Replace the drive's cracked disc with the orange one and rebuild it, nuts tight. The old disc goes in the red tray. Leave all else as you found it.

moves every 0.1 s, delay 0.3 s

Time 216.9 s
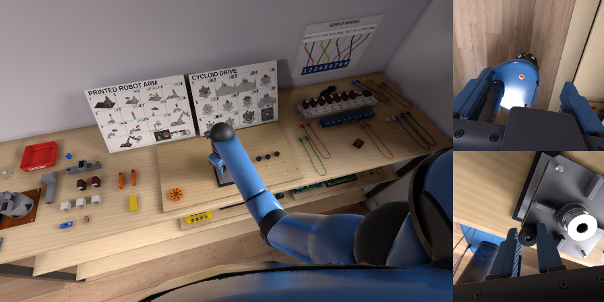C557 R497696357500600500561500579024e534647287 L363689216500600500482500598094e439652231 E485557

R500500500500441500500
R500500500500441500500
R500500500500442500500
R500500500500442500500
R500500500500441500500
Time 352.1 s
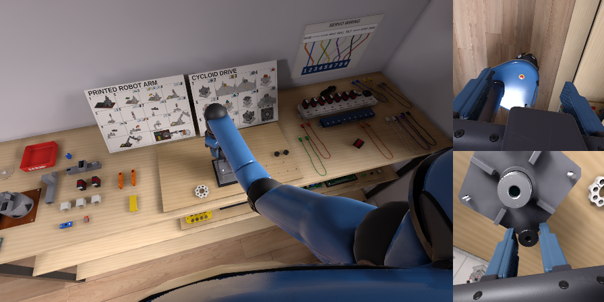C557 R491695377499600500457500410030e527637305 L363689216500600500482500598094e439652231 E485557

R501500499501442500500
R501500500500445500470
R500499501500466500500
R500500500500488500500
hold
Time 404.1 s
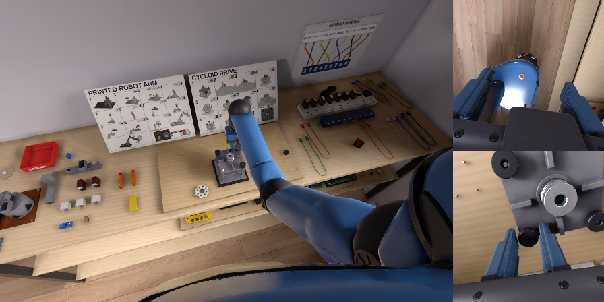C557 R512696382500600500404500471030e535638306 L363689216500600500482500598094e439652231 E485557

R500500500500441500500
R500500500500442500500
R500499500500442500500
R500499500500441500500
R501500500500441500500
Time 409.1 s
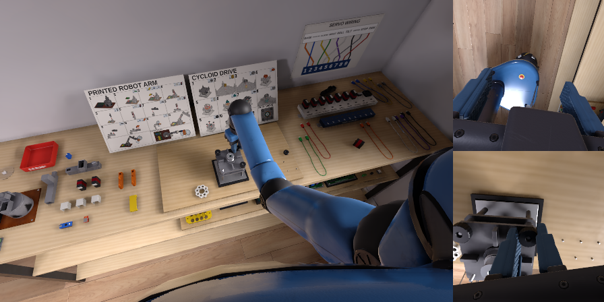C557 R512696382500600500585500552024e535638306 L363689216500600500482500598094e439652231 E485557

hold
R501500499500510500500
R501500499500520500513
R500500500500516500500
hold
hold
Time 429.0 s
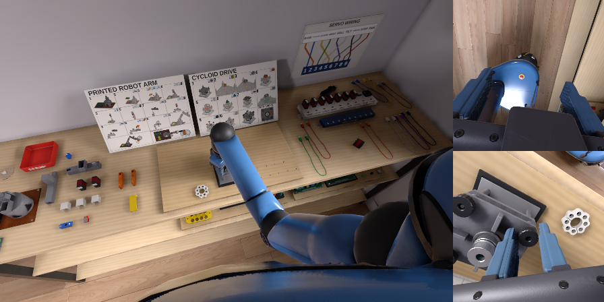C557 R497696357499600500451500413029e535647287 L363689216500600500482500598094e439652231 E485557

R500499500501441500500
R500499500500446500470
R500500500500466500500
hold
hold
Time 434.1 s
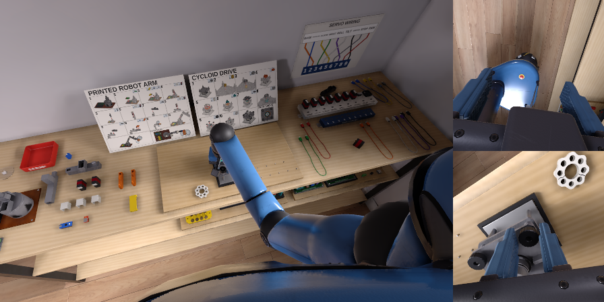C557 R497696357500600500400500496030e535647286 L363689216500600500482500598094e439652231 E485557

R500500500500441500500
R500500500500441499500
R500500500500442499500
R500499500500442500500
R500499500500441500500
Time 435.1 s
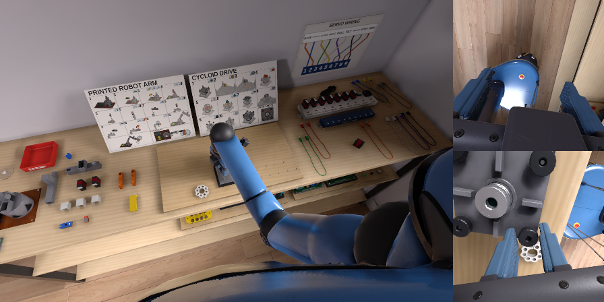C557 R497696356500600500565500424030e534647287 L363689216500600500482500598094e439652231 E485557

R500500500500500500500
hold
R500500500500504500500
R500500500500525500500
R500500500500547500500
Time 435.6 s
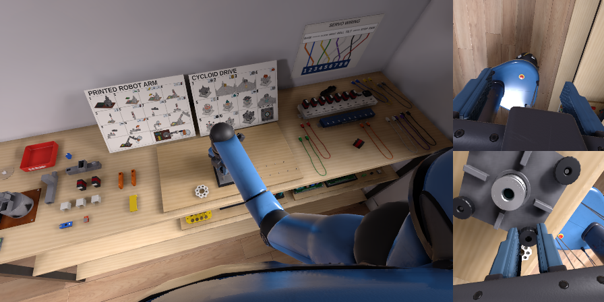C557 R497696357500600500579500439024e534647287 L363689216500600500482500598094e439652231 E485557

R500500500500557500500
R500500500500559500500
R500500500500559500500
R500500500500558500500
R500500500500558500500
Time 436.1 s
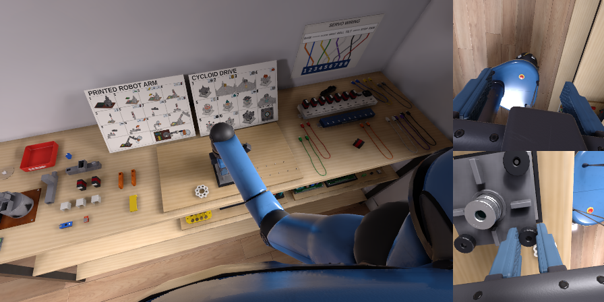C557 R497696357500600500520500402024e534647287 L363689216500600500482500598094e439652231 E485557

R500500500500559500500
R500500500500559500500
R500500500500559500500
R500500500500559500500
R500500500500558500500
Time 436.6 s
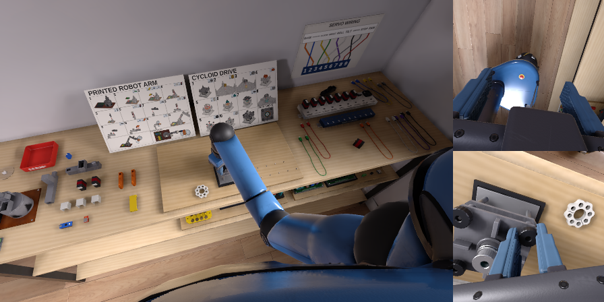C557 R497696357500600500420500440024e534647287 L363689216500600500482500598094e439652231 E485557

R500500500500559500500
R500500500500559500500
R501500500500558500500
R501500500500559500500
R501500500500559500500
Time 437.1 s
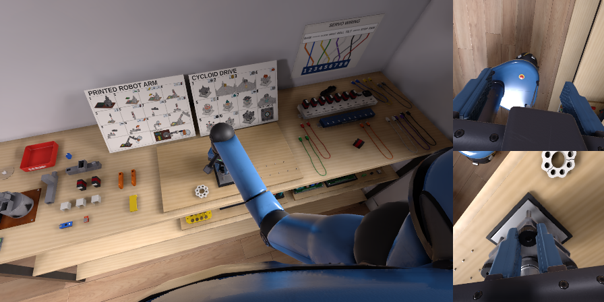C557 R497696357500600500411500546024e534647287 L363689216500600500482500598094e439652231 E485557

R500500500500559500500
R500500500500559500500
R501500500500559500500
R501500500500558500500
R501500500500554500510
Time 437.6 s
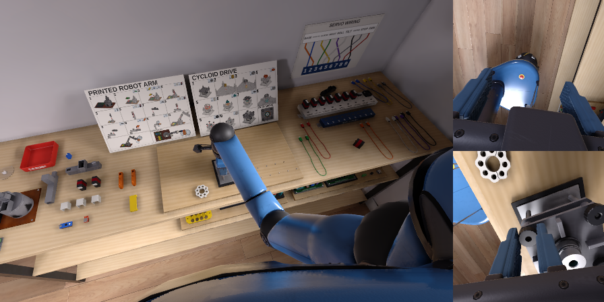C557 R497696357500600500503500600024e535647287 L363689216500600500482500598094e439652231 E485557

R501500500500534500506
R501500500500512500500
R500500500500502500500
hold
hold
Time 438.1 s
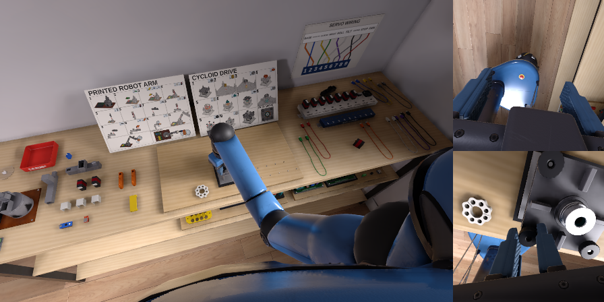C557 R497696357500600500577500563024e535647287 L363689216500600500482500598094e439652231 E485557

hold
hold
R500499499500475500500
R500499500500450500500
R501500500500442500500
R501500500500442500500
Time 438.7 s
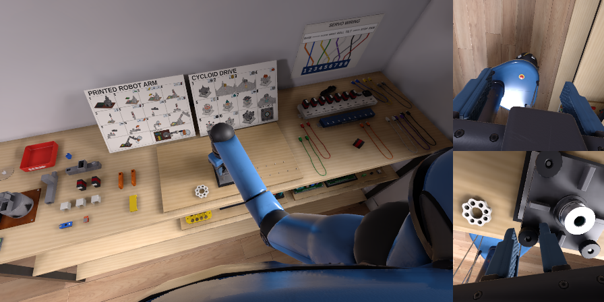C557 R497696357500600500578500563030e534647287 L363689216500600500482500598094e439652231 E485557

R500500500500442500500
R500500500500441500500
R500500500500441500500
R500500500500442500500
R500499500500441500500
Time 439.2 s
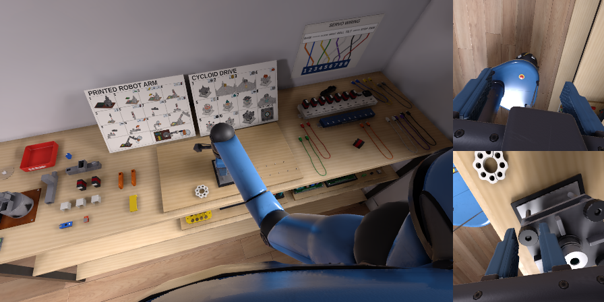C557 R497696357500600500485500599030e534647287 L363689216500600500482500598094e439652231 E485557

R500499500500441500500
R500500500500441500500
R500500500500442500500
R500500499500442500500
R500500499500441500500
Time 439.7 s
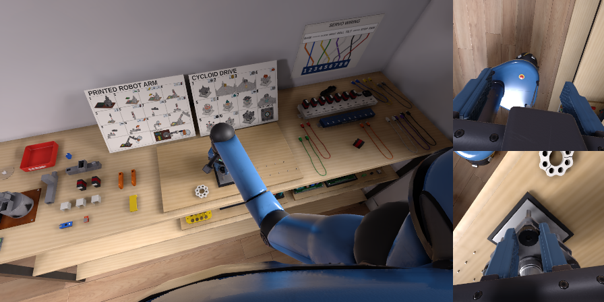C557 R497696357500600500404500529030e535647287 L363689216500600500482500598094e439652231 E485557

R500500500500441500500
R500499500500441500500
R500499500500442500500
R500500500500442500500
R501500500500441500500
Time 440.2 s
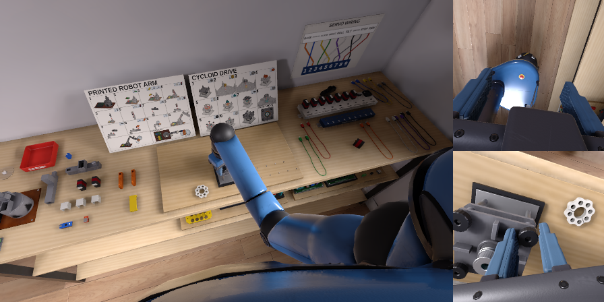C557 R497696357499600500432500426030e535647287 L363689216500600500482500598094e439652231 E485557

R501500500501441500500
R500500500501441500500
R500500500500442500500
R500499500500442500500
R500500500500441500500
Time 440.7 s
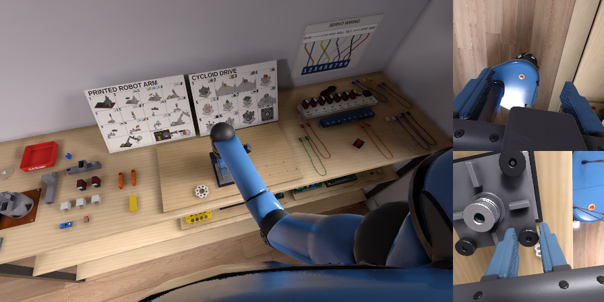C557 R497696357500600500537500407030e535647287 L363689216500600500482500598094e439652231 E485557

R500500500500441500500
R500500500500446500470
R500499499500467500500
R500499499500488500500
R500500500
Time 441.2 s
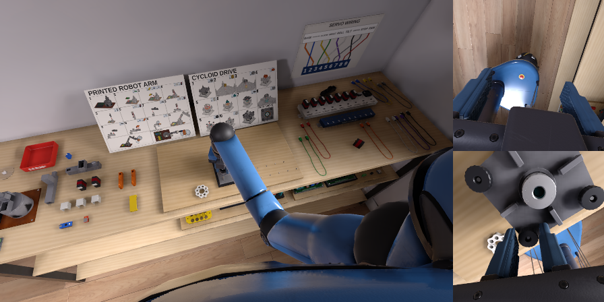C557 R497696357500600500600500493030e534647287 L363689216500600500482500598094e439652231 E485557

hold
hold
hold
hold
R500500500500525500500
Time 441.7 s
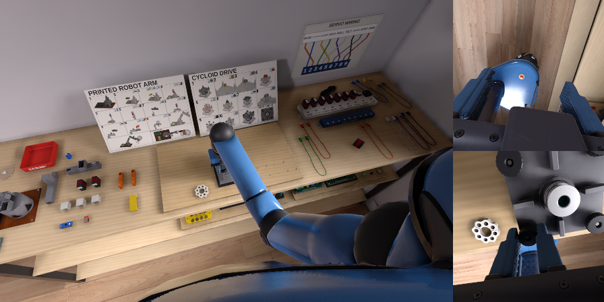C557 R497696357500600500597500523024e534647287 L363689216500600500482500598094e439652231 E485557

R500500500500550500500
R500500500500558500500
R501500500500558500500
R501500500500559500500
R501500500500559500500
R501500500500559500500
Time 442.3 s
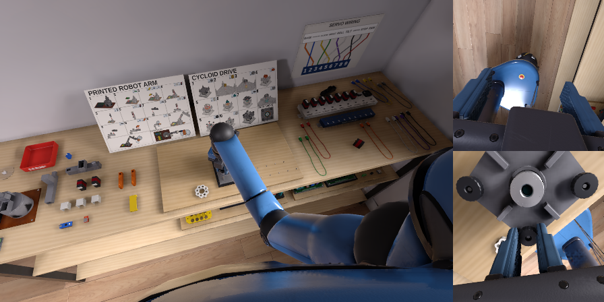C557 R497696356500600500589500454024e534647287 L363689216500600500482500598094e439652231 E485557

R501500500500559500500
R501500500500559500500
R501500500500558500500
R501500500500558500500
R501500500500559500500
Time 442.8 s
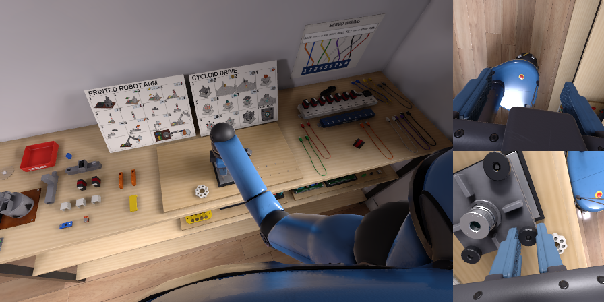C557 R497696357499600500497500400024e535647287 L363689216500600500482500598094e439652231 E485557

R501500500500559500500
R501500499499558500500
R501500499499558500500
R501500499500559500500
R500500499500559500500
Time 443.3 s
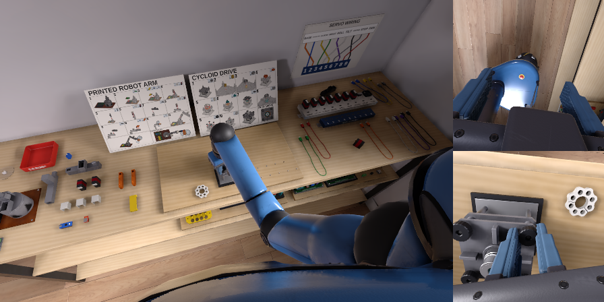C557 R497696357500600500409500459024e535647286 L363689216500600500482500598094e439652231 E485557

R500500499500559500500
R500500499500559500500
R500500500500558500500
R500500500500558500500
R500500500500559500500
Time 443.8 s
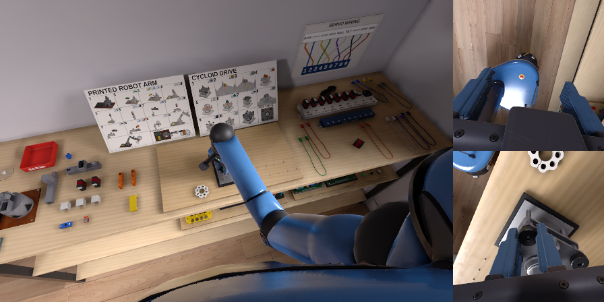C557 R497696357500600500424500565024e534647286 L363689216500600500482500598094e439652231 E485557

R500500500500559500500
R500500500500556500500
R500500500500543500500
R500500500500479500500
R500500500500464500500
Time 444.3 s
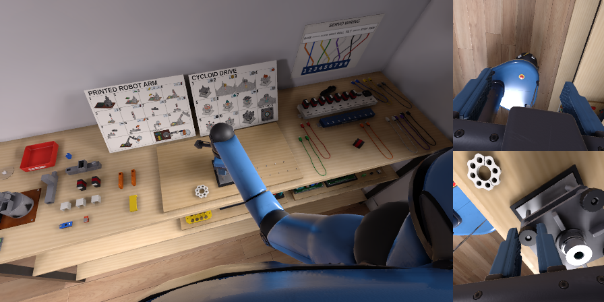C557 R497696357500600500523500597024e534647287 L363689216500600500482500598094e439652231 E485557

hold
hold
hold
R500500500500519500500
R500500500500538500500
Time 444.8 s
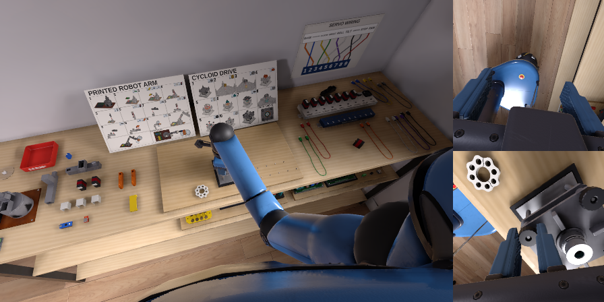C557 R497696357500600500516500599024e534647287 L363689216500600500482500598094e439652231 E485557

R500500500500546500500
R500500500500544500512
R501500500500527500500
R501500500500510500500
hold
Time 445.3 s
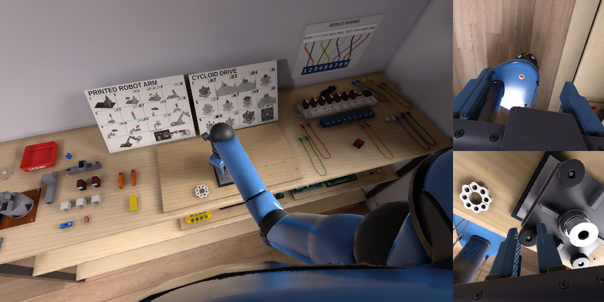C557 R497696357500600500564500577024e534647287 L363689216500600500482500598094e439652231 E485557

hold
hold
R500497500
R500485500
R498474499500496500500
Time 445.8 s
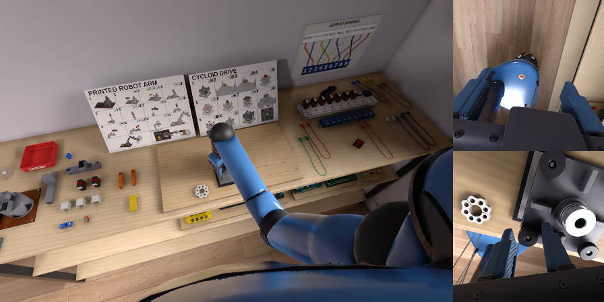C557 R497696357500600500575500566036e534647287 L363689216500600500482500598094e439652231 E485557

R491478495500476500500
R484489491500455500532
R480499489500445500500
R479505488500444500500
R480510488500444500500
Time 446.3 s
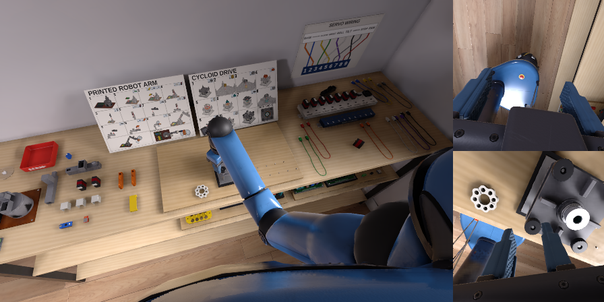C557 R494688355500600500556500583036e533646288 L363689216500600500482500598094e439652231 E485557

R482512489500443500500
R484515490499443500500
R486518492499444501500
R487520493500444501500
R489522494500444500500
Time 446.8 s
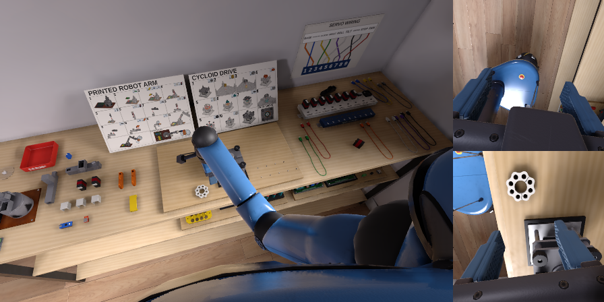C557 R484692349501600500453500588068e530646285 L363689216500600500482500598094e439652231 E485557

R491523494500444500500
R491522495500444501500
R492522495500443500500
R493522496500443500500
R494521497500444500500
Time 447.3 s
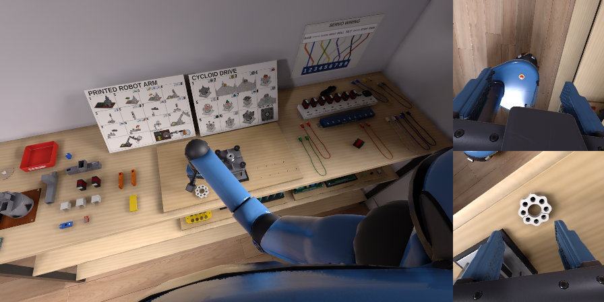C557 R477704345500600500400500501068e529646284 L363689216500600500482500598094e439652231 E485557

R496519497500448501500
R499511498500468501500
R500503499500489500500
R500500500
hold
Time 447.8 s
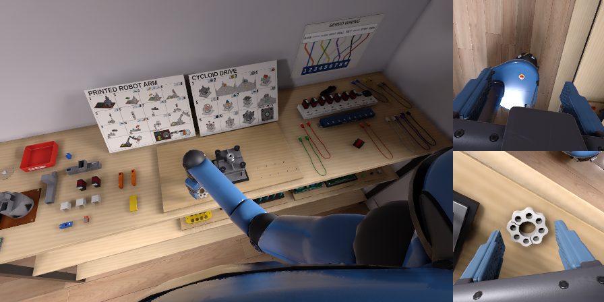C557 R474716343500600500446500416068e527646284 L363689216500600500482500598094e439652231 E485557

hold
hold
R501503501
R502506501
R501509500
R501511500
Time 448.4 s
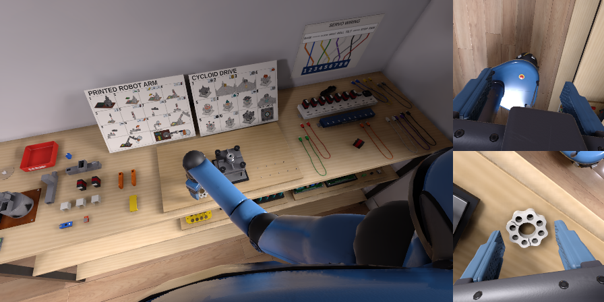C557 R474716344500600500449500414068e527646285 L363689216500600500482500598094e439652231 E485557

R500507500
hold
hold
R500500500500500500477
hold
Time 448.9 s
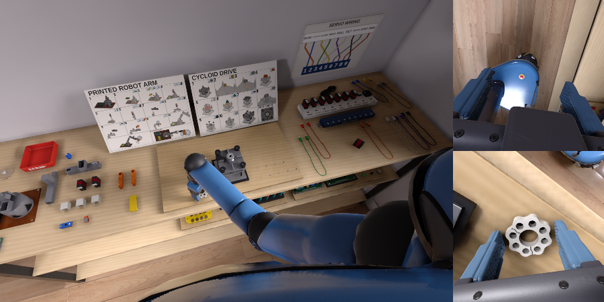C557 R474720344500600500449500414068e526646285 L363689216500600500482500598094e439652231 E485557

hold
hold
hold
hold
R500493500
R501486502500499500500
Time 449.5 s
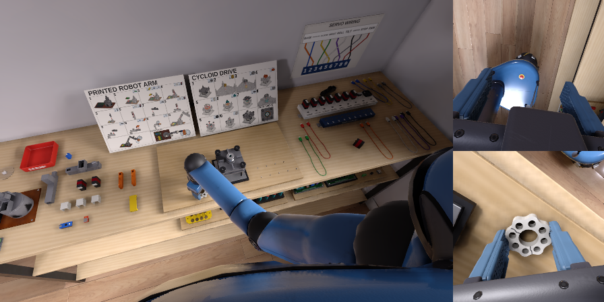C557 R474720344500600500449500414054e526645285 L363689216500600500482500598094e439652231 E485557

R503475513500494500500
R505465525500490500500
R506462534500488500500
R507464539500487500500
R507465541501487500500
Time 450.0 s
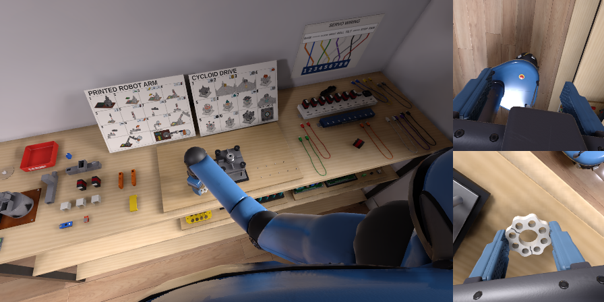C557 R475712348500600500455500411054e526645286 L363689216500600500482500598094e439652231 E485557

R507466540501488500500
R507465539502488500500
R507464540503487501500
R507465540503487501500
R507465540502488500500
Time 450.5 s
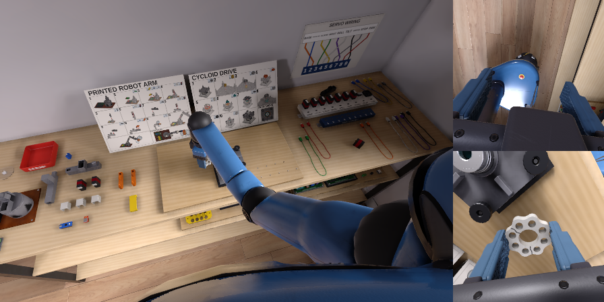C557 R479692369499600501477501403054e523638300 L363689216500600500482500598094e439652231 E485557

R507465540503488500500
R507465540503487500500
R507465540503487500500
R506465539503488500500
R506469534503488500500
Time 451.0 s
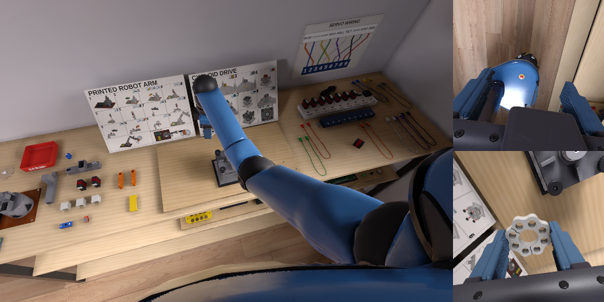C557 R483673391497600505502505400054e520626316 L363689216500600500482500598094e439652231 E485557

R505475528503489500500
R503486516502493500500
hold
hold
hold
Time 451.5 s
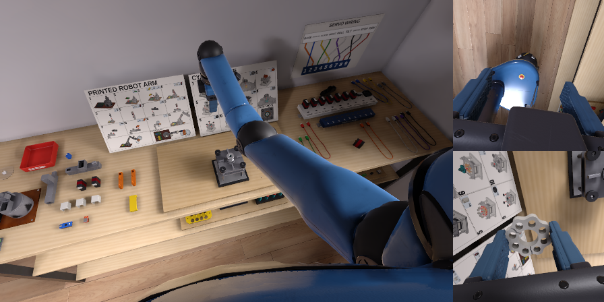C557 R486657410496599509524510403054e519609330 L363689216500600500482500598094e439652231 E485557

hold
hold
R500501500
hold
hold
hold
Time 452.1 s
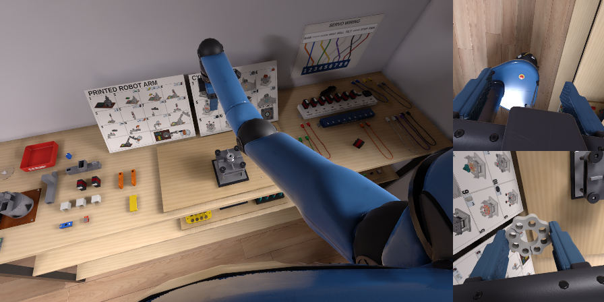C557 R486657410496599510525510404054e519608331 L363689216500600500482500598094e439652231 E485557

B500501500
B501505500
B502511500
B503516500
B504521500
B505527500
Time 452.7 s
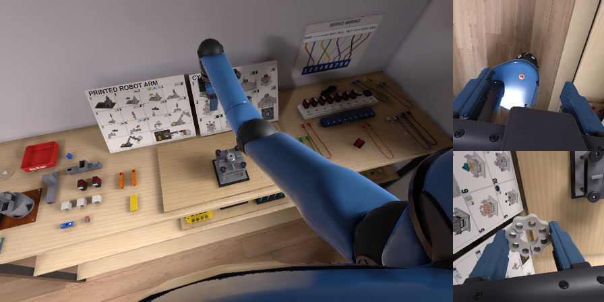C557 R486657410495599509525510404054e519608331 L363688216499600500482500598094e438652231 E485557

B505533499
R498499499 B506537499
B507541500
B508545500
B509549499
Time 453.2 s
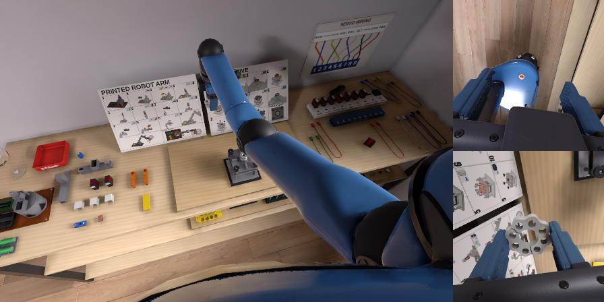C557 R486657410496599509525510404054e521608331 L363688216500600500482500598094e441652231 E485557

B510552499
B510555500
B510559500
B510561500
B511562499
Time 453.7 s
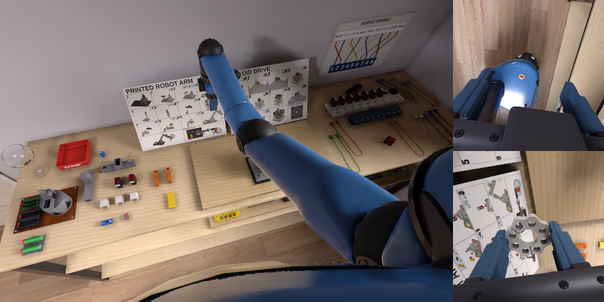C557 R486657410496599509525510404054e522608331 L363688216500600500482500598094e442652231 E485557

B511563499
B511565500
B512565500
B512564499
B511564499
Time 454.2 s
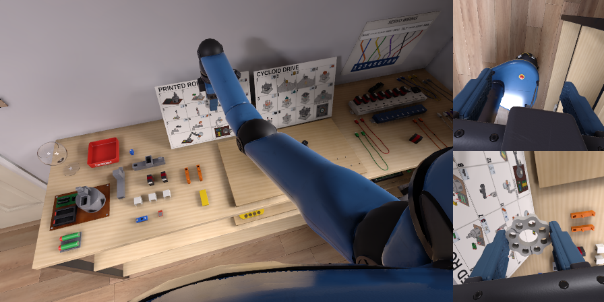C557 R486657410496599510525510404054e523608332 L363689216500600500482500598094e443652231 E485557

B511563500
B511561500
B510559499
B510557499
B510553500
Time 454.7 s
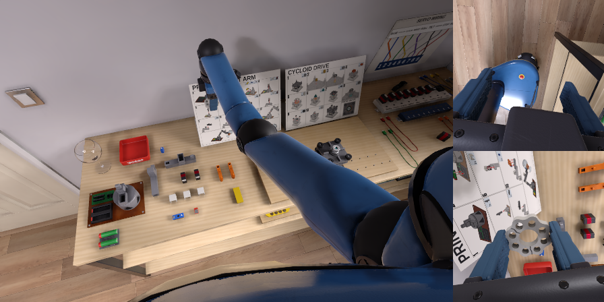C557 R486657410496599509525510404054e523608331 L363689216500600500482500598094e443652231 E485557

B509550500
B508547499
B507543499
B507538500
B506533500
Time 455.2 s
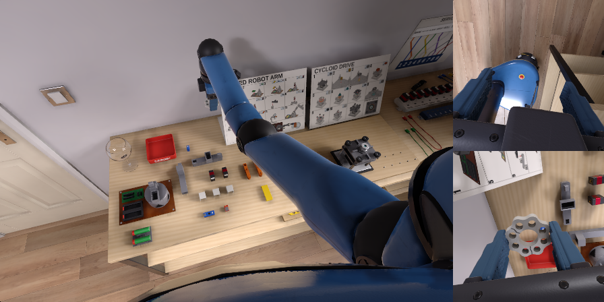C557 R486657410496599509525510404054e522608331 L364689216500600500482500598094e442652231 E485557

B505529500
B504523500
B503518500
B502513500
B501507500
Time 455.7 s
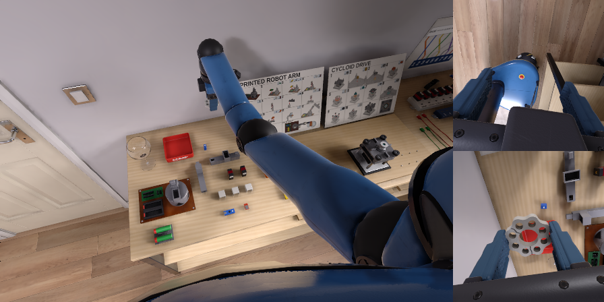C557 R486657410496599509525510404054e521608331 L364689216500600500482500598094e441652231 E485557

hold
B500501500
hold
B501502500
B501504500
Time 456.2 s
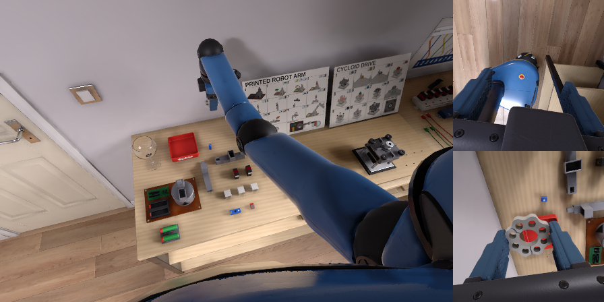C557 R486657410496599510525510404054e520608331 L364689216500600500482500598094e439652231 E485557

B501505500
B501505500
B501506500
B501507500
B501507500
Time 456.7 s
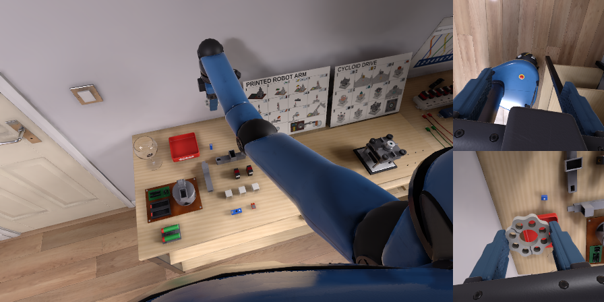C557 R486657410496599509525510404054e520608331 L363689216500600500482500598094e439652231 E485557

B501507500
B501508500
B502509500
B502510500
B502510500
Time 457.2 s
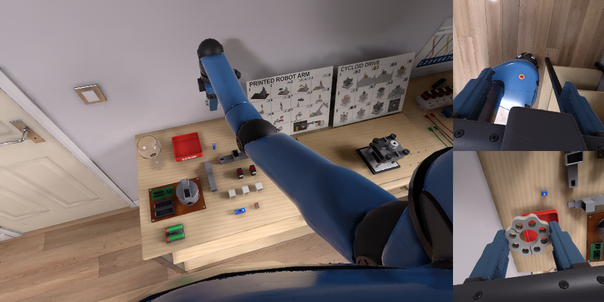C557 R486657410496599509525510404054e519608331 L363689216500600500482500598094e439652231 E485557

B502510499
B502510499
B501511500
B502511500
B502510500
